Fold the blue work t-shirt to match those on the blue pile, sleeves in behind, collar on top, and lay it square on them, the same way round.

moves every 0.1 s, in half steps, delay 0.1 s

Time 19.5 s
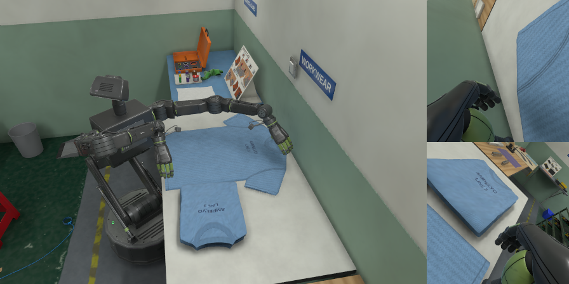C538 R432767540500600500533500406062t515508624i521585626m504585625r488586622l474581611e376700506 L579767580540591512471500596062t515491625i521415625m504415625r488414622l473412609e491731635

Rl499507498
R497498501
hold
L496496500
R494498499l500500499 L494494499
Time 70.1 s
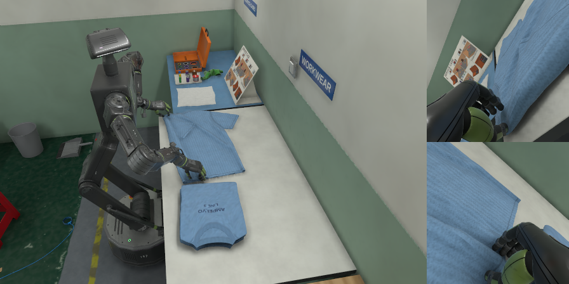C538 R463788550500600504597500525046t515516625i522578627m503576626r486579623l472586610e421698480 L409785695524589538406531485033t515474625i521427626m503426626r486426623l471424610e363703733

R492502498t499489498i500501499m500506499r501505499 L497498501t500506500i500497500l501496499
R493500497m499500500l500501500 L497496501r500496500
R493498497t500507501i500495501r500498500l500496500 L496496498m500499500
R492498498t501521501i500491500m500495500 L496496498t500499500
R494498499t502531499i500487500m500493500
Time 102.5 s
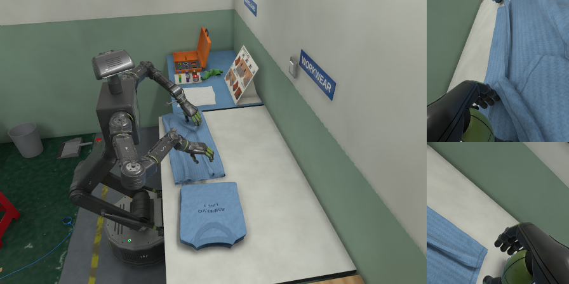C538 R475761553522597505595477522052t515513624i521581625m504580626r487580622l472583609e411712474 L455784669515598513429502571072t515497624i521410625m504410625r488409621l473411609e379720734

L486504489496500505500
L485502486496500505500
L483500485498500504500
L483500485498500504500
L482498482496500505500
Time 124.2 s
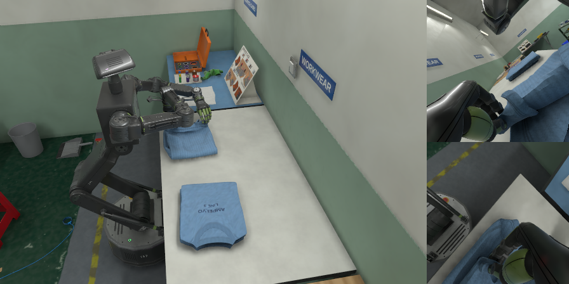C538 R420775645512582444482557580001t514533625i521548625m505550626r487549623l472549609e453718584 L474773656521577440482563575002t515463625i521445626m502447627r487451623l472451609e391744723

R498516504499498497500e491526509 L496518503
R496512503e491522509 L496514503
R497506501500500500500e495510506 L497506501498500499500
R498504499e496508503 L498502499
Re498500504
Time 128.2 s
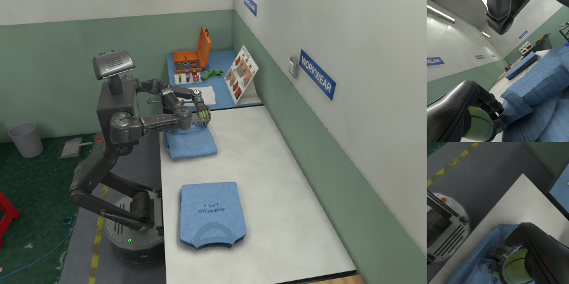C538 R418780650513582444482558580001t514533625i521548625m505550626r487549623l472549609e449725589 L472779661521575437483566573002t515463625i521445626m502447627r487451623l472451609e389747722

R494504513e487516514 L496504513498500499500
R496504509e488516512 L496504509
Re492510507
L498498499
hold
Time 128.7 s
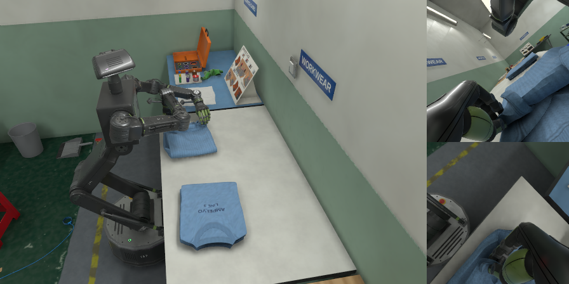C538 R418781652513582444482557580001t514533625i521548625m505550626r487549623l472549609e447728591 L472780664522574437483567573002t515463625i521445626m502447627r487451623l472451609e388747722

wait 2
Rt506541480r501499499 Lt505462481i498522490r501502499
R498496499t504529488i498491495m500498497r500506500l498507501 L498496499t503475489i499512494m502505496r500495500l498493501
Rt501502498i500511501m499515501r499516501l498516502 Lt501502498i500492499m501489498r499484501l498482502
R498496499502500501500t501485499i500526500m499528501r499525501l500528500 L498494499t501519500i500482500m501475500r499475500l500475501
R498496499t501479500i501523500m500523500r500522499 Lt500525500i499478499m501480499r500480499l501480500
R498496499502500501500t501480500i500520498r502513498 L498496499502500501500m501486500r502491498
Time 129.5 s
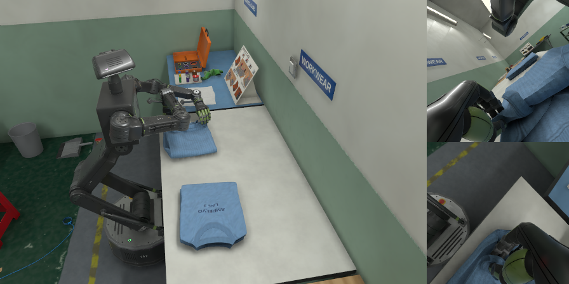C538 R418781653513582445481557580025t515528624i521566626m504571627r486569624l470571611e447728591 L472779664522574437483567573025t515472624i521433626m503430626r486431623l471430611e388747722

R497496501504500500500t500492500i500508500r501506498l502506499 L497496501t500508500i500493500r502494499l501493498
R497496501t500499500 L497496501503500499500t500501500m500499500
R497496501504500500500 L497496501504500500500l501497499
R497496501504500502500i500499500 L497496501i500501500
R497496501504500502500 L496496503504500502500
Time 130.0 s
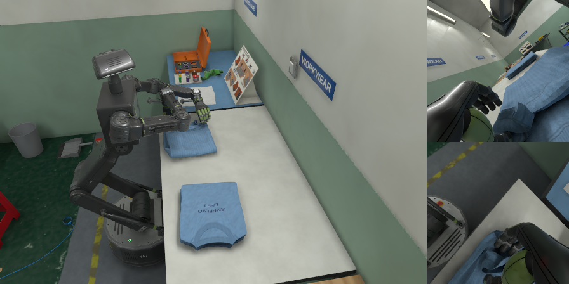C538 R417781654513584447481555582048t515515624i521578626m504578626r487578621l473580609e447728590 L472779665522576438483565574048t515485624i521421626m504422625r488422622l472420609e388746723

R497496501506500501500 L498496504
R496496503506500501500 L498496504504500500500
R498498504506500501500 L496496503
R498498504506500501500 L496496503504500502500
R498498504506500501500 L497498505504500502500
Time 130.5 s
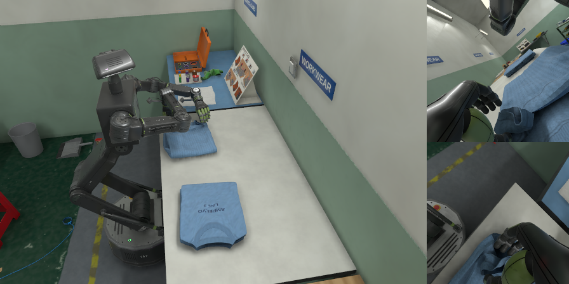C538 R417780655512587452481550585047t515516624i521578625m504578626r487578621l473580609e448729589 L471779666521578441482562576047t515484624i521422626m504422625r488422622l472420609e387745724

R498498508506500501500 L498498508504500500500
R497498512508500502500 L497498512506500501500
R496500513508500502500 L497498516506500501500
R497500516510500503500 L498498519506500501500
R497498521512500503500 L497498521508500502500
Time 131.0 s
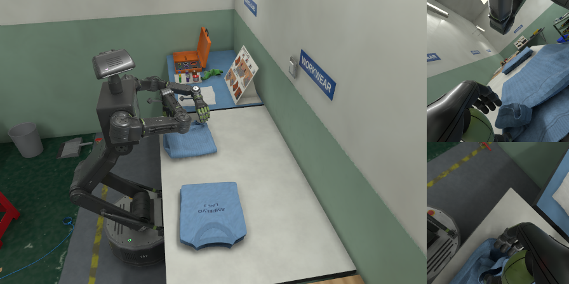C538 R417781659510590458480544588047t515516624i521578625m504578626r487578621l473580609e448731588 L471779670520581445482559579047t515484624i521422626m504422625r488422622l472420609e387743725

R497498521512500503500 L496498522508500502500
R495500520513500502500 L497498521508500502500
R496500518513500502500 L498500519510500503500
R497500514512500503500 L497500516510500503500
R499498511512500503500 L497498512508500502500
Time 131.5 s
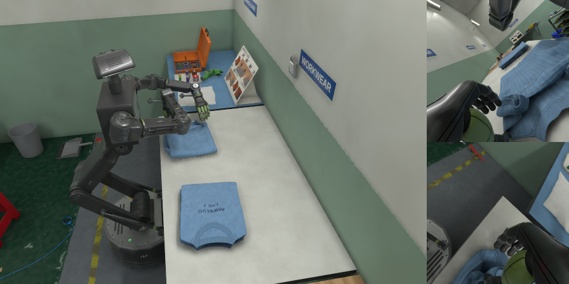C538 R416781664508594467479534592047t515516624i521578625m504578626r487578621l473580609e447733588 L470780676518585451481552583047t515484624i521422626m504422625r488422622l472420609e386741726

R500498504513500502500 L499496506508500502500
R500496500511500501500 L500494500510500503500
R501488498510500503500 L501488498510500503500
R503480499512500503500 L503478499510500503500e505480507
R504472497513500502500 L504470497511500501500
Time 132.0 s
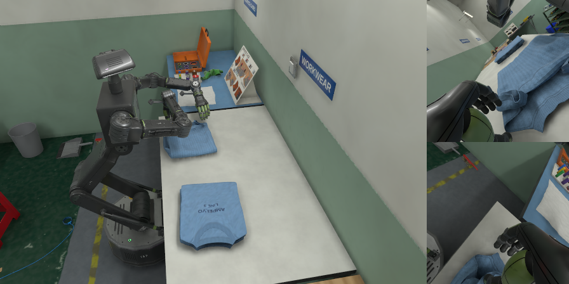C538 R416780667505597477478524595047t515516624i521578625m504578626r487578621l473580609e448735585 L470779678517589458479545587047t515484624i521422626m504422625r488422622l472420609e387738727

R504466497511500501500e515476487 L504464497511500501500
R504460497510500503500e519458489 L504460497510500503500
R505458498510500503500e520454487 L505458498510500503500
R505458498510500503500e518456486 L505458498510502503500
R504462497508500502500e515458487 L505460498510500503500
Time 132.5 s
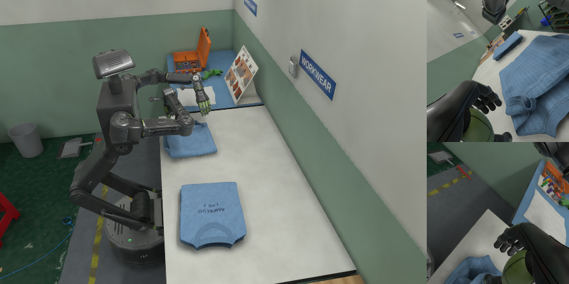C538 R418771667503599487478513597047t515516624i521578625m504578626r487578621l473581609e453728581 L472770678515593467479536591047t515484624i521422626m504422625r488422622l472420609e389732728

R502476496506500501500e509470495 L502474496506500501500
R499490497502500501500e503490499
hold
hold
L499498497
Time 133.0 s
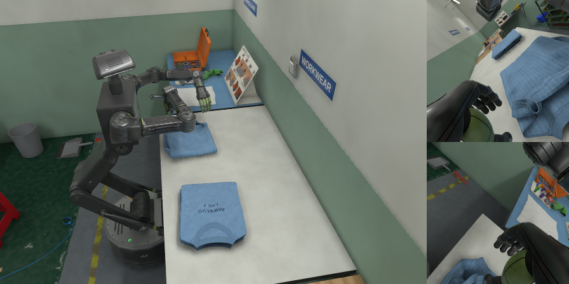C538 R418766667502600491478509597047t515516624i521578625m504578626r487578621l473580609e455722579 L472765679513595471479531593047t515484624i521422626m504422625r488422622l472420609e391730729

hold
hold
L500496496
hold
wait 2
R505498480502500501500 L495498478504500500500
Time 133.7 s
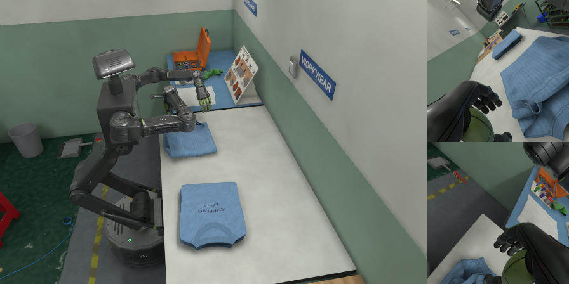C538 R418766667502600491478509597047t515516624i521578625m504578626r487578621l473580609e455722579 L473764678513595471479531593047t515484624i521422626m504422625r488422622l472420609e391730729

R511500463504500500500 L491498458508500502500
R517502455504500500500 L490500448512500503500
R516502457504500502500 L490500451511500501500
R516504459 L491502454511500501500
R515506460502500501500 L493504454510500503500
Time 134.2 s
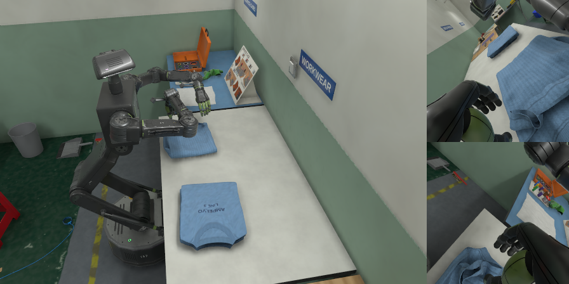C538 R422767658501600494478506597047t515516624i521578625m504578626r487578621l473581609e458724567 L471765668512597479478523595047t515484624i521422626m504422625r488422622l472420609e394730728

R515506460504500500500 L493506454510500503500
R515506460504500500500 L493508454510500503500
R514508462504500502500 L494508457513500502500
R513510464504500502500 L496508458513500502500e528494489
R513512464 L497508461510500503500
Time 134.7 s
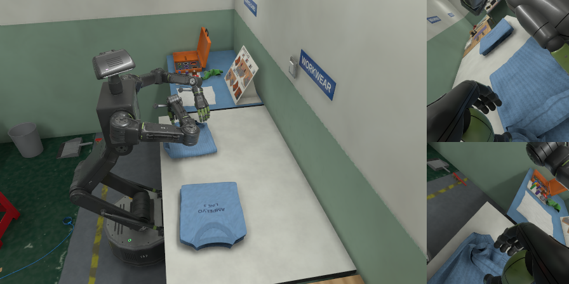C538 R427769648500600498478502597047t515516624i521578625m504578626r487578621l473581609e460728554 L469768656509599490478512597047t515484624i521422626m504422625r488422622l472420609e400730725

R513512464503500499500 L498510463510500503500
R513516464 L499516462508500502500
R513520464 L501520461506500501500
R512524466 L500524462504500500500
R513526469 L501524467504500500500
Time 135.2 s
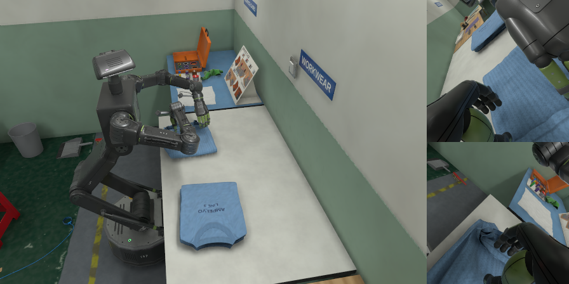C538 R430774640501600500478500597047t515516624i521578625m504578626r487578621l473581609e459730544 L470772647507600497477504597047t515484624i521422626m504422625r488422622l472420609e406731721

R510526476 L500524473506500501500
R506524483 L500524482506500501500
R502522492 L498522490
R498520499 L496520498
R496516503 L496518505
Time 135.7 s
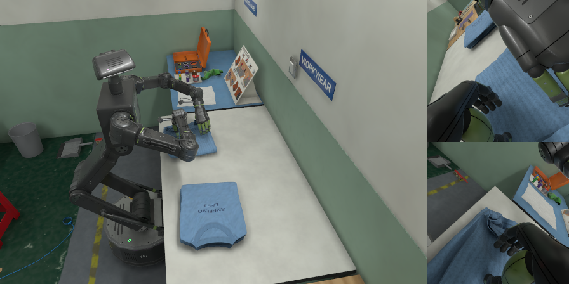C538 R433782634500600500478500598047t515516624i521578625m504578626r487578621l473581609e458735538 L470780642506600502477500597047t515484624i521422626m504422625r488422622l472420609e410735717

R497514505 L496514509
R498508508e500502509 L496508509
R497502510e503496512 L496502509
R496500513 L494500513
R494500517 L493498519
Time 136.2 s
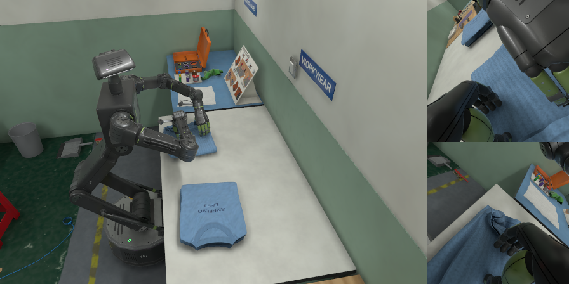C538 R432784636501600500478501598047t515516624i521578625m504578626r487578621l473581609e458735540 L469783644507600502477500597047t515484624i521422626m504422625r488422622l472420609e408736718

R494498522 L493498523
R492498525 L492498525
R490498529 L491498527
R491498531 L491498531
R491498533 L491498531
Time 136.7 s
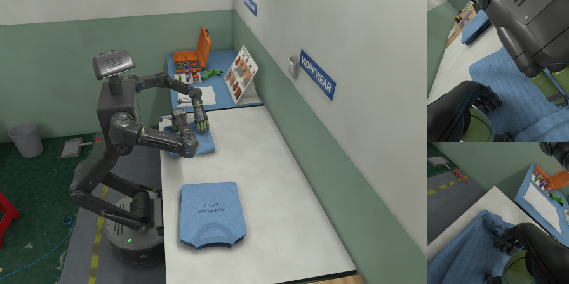C538 R431785643500600499478501597048t515515624i521578625m504578626r487578621l473581609e458736547 L468783651507600501477500597047t515484624i521422626m504422625r488422622l472420609e403735722

R491498533 L492498534
R491498533 L491498533
R491498533t500501500 L491498533
R491498533 L491498533
R491498531 L492498530
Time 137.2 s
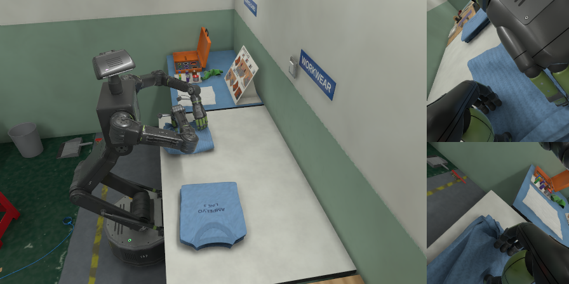C538 R428785654500600499478501598047t515515624i521578625m504578626r487578621l473581609e457737559 L465783661507600501477500597047t515484624i521422626m504422625r488422622l472420609e396733726

R492498530 L492498530e487486509
R491498527 L492498525
R493498523 L493498523
R492498521 L494498522
R492498516 L496498518
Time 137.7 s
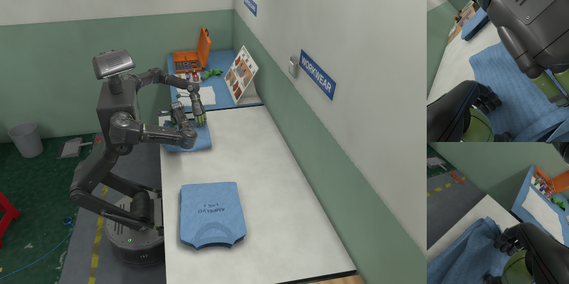C538 R427785662500600499478501598047t515515624i521578625m504578626r487578621l473581609e455737567 L464783669507600501477500597047t515484624i521422626m504422625r488422622l472420609e392730728

R494498513t500501500 L496498513
R496498509 L497498507
R497496505 L497494505
R496490503 L496488503
R496482503t500502501 L497482501
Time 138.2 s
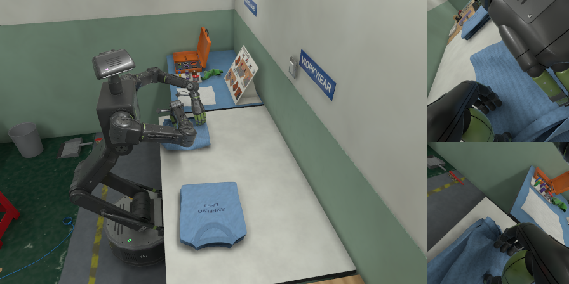C538 R426784665500600499478501598047t515515624i521578625m504578626r487578621l473581609e454737569 L463783673507600501477500597047t515484624i521422626m504422625r488422622l472420609e390729729

R497476501 L499478502
R497474501t500502500 L499472502
R497470501t500500499 L498468499
R496468500e506478505 L498468499
R496468498 L500468500
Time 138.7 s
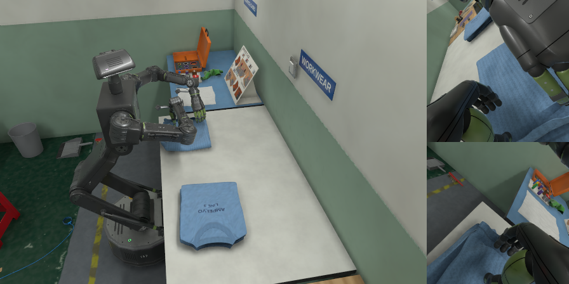C538 R425779666501600500478501597045t515517625i521578625m504578626r487578621l473581609e455734570 L463777673507600501477500597047t515484624i521422626m504422625r488422622l472420609e390728730

R499470497t500499500 L500468500
R499480497 L499480497
hold
hold
hold
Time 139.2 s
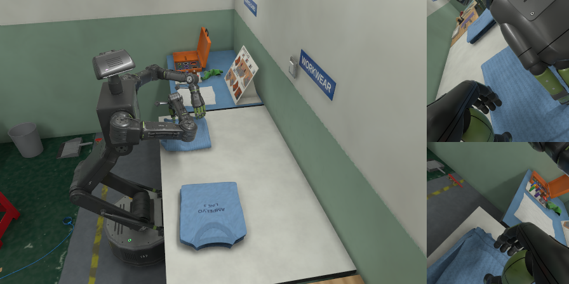C538 R425773666501600500478501597047t515516624i521578625m504578626r487578621l473581609e456730571 L463772674507600501477500597047t515484624i521422626m504422625r488422622l472420609e390726730

hold
hold
L498498499
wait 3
R499492488t500489500i500511500m500510500r500511500l500510499 L502492487t500510500i500490500m500490500r500489500l501492500
R499486475 L504486478502502501500
R498480463i500508500 L509480467l501495500
R499476457500502500500t500497500l500502500 L511478459500502500500
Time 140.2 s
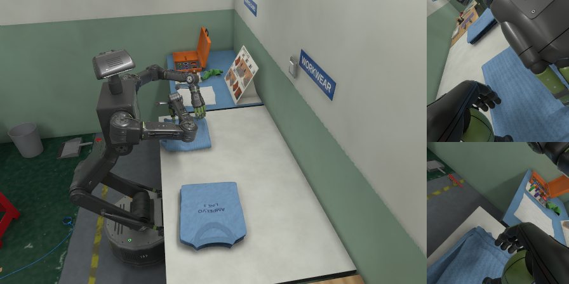C538 R425772663501600500478501597062t515508624i521586626m504586626r487587621l473589609e457730569 L463771672506600502478500598061t515491624i521415626m504415626r488414622l473413609e392726729

R498474450 L512474452
R498474444500502500500l500499501 L514472449500502500500l500499500e536496484
R498476439500504500500l500499500 L516476443e543494481
R498480435 L517480437501502498500l499499500
R500486431499502502500 L515488432500504500500l499498500
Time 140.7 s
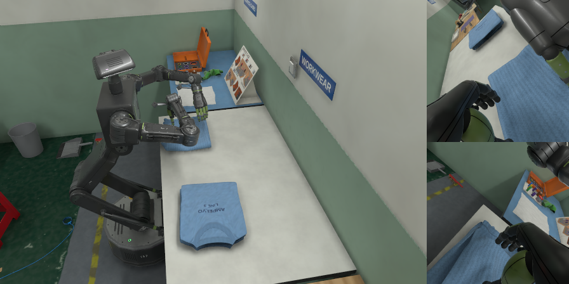C538 R425765648501600500480500598068t515505624i521588626m504588626r487589621l473588609e460727553 L468764657506600502480500598067t515494624i521412626m504412625r488411622l473411609e405726723

R501492429 L516492430
R502498428500502500500 L517496428498502499500
R501500429l499504499 L515498427
R502498432 L514498429500502500500
R501498434499502502500e488492429 L514498431
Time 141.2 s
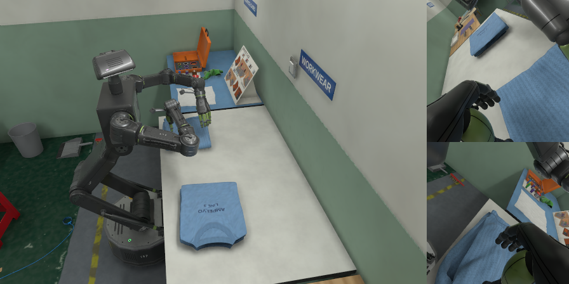C538 R426764629501600500482500598068t515505624i521588626m504588626r487589621l473588609e459727534 L473763638506600501482500598067t515494624i521412626m504412625r488411622l473411609e418728713

R502500436 L514498431500502500500
R502500441498502499500 L512498435
R502500445 L511498441500502500500
R501498452 L510498447e531492464
R502498459 L507498454e524494469
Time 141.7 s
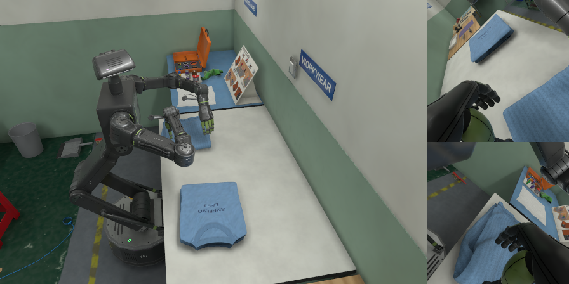C538 R427764613501600500484500599068t515505624i521588626m504588626r487589621l472590609e454726516 L477763620505600501484499599067t515494624i521412626m504412625r488411622l473411609e428728702

R501500465500502500500 L506496461
R501500474 L504498469
R501500480 L502498477498502499500
L499498488
R499498497
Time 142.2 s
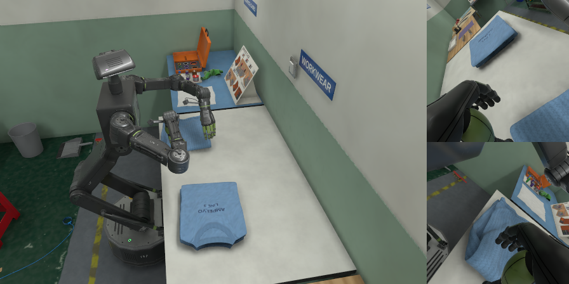C538 R428765605500600500484500599068t515505624i521588626m504588626r487589621l472590609e450725508 L478763611505600501485500599067t515494624i521412626m504412625r488411622l473411609e432728696

hold
R497498501
hold
hold
hold
R498500504 L498498504
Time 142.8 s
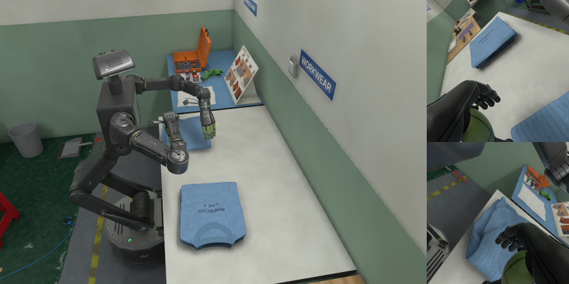C538 R428764605500600500484500599068t515505624i521588626m504588626r487589621l472590609e450725508 L478763611505600501485500599067t515494624i521412626m504412625r488411622l473411609e432728696

hold
hold
hold
R497504501t500505500i500496500m500495500r500495500l500495500 L499504502502500501500t500494500i500511500m500511500r500511500l500510500
R497512505502502501500 L499512502
R497520510504502502500t500505500i500496500m500495500r500495500l500495500 L500520504504500502500t500494501i500505500m500505500r500505500
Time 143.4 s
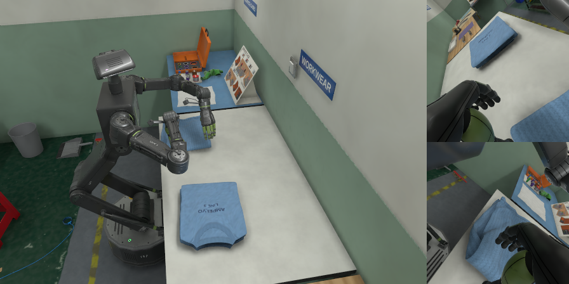C538 R428765605500600500485500599063t515508624i521586626m504586626r487586621l473587609e450726509 L478764612505600501485499599058t515492624i521418626m504418626r488417622l473417610e432729696

R497528512504504500500t500505500i500496500m500496500r500496500l500497500 L501526507506500501500t500495501i500503500m500503500r500503500
R495532511504504500500i500499500m500499500 L501532507506500501500t500496500
R495536511506504501500t501513499i500493499m500496499 L501536507506500501500
R497538510507506499500t500503500i500498500m500498500 L502538505509500500500t500498499i500502499
R497538507507506499500t500498500m500499500 L500538504509500500500t500498500i500500499
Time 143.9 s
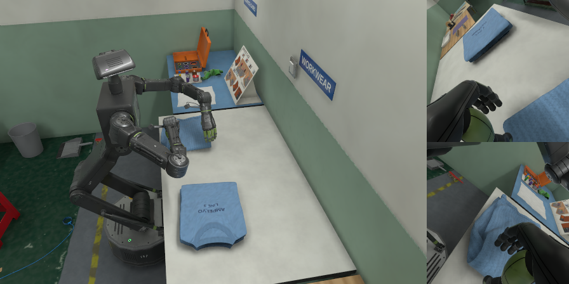C538 R427773608499600504488496599050t515515624i521581625m504581625r487582621l473583609e448732509 L479772614504600506485495599047t515485625i521423626m504423626r488422622l473421609e432731695

R496538503506504501500m500501500 L499536502506500501500i500499500
R497536501506502501500 L500532500504500500500
R500530500 L498530499504500500500
R498528499503500499500 L497528501504500500500
R498522499503500499500 L497522501
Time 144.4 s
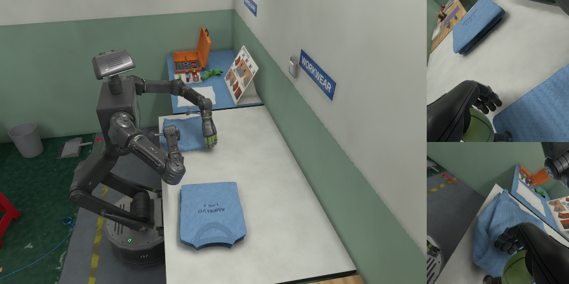C538 R427784609499600510491490599051t515514624i521580626m504580625r487581621l473583609e443740506 L479783614503599513485488598045t515483625i521423625m504424626r488422622l473421609e432735692

R497518501 L497516501502500501500e502500496
R498514499502500501500 L498512499502500501500
R498510499 L500506500
R498508499 L497504501
Rr500499501
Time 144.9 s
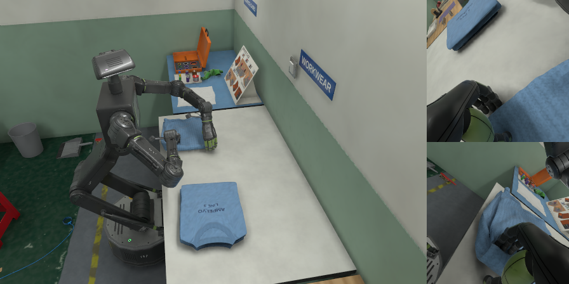C538 R427787609499599513491487599052t515514624i521580625m504580625r487581621l473583609e441742505 L479786614503599514485486598045t515483625i521423625m504424626r488422622l473421609e432735692

hold
Rm500500501
hold
Rr501500500
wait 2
R497506501t500505500i500495500m500495500r500495499l500495500 Lt500495500i500505500m500506500r500505500l500504500
R497504501 L498502504
R497504501i500495500m500495500r499495500l500495500 L497502505t500495500m500506500r500506500l500504500
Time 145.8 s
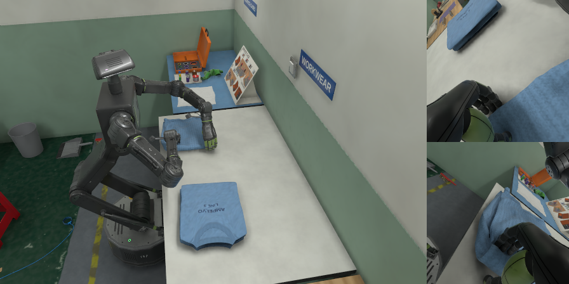C538 R427787610499599513491487599048t515515624i521578626m504578625r488578622l473580609e441742505 L479786614503599514485486598041t515482625i521425625m504427626r488425622l473423609e432735692

R497506501t500504500i500495500m500495500r499495500l500495500 L497500505t500495500i500505500m500506500r500506500l500505500
R497506501t500504500i500495500m500495500r500495500l500495500 L497500505t500495500i500505500m500506500r500506500
Ri500494500m500495500r500495500l500495500 Lt500495500i500505500m500506500r500506500l500505500
R498506499t500504500i500494500m500495500r500495500l500495500 L498500504t500494500i500505500m500506500r500506500l500505500
R498506499t500504500i500494500m500495500r500495500l500495500 Lt500493499i500505500m500506499r500506500l500505500
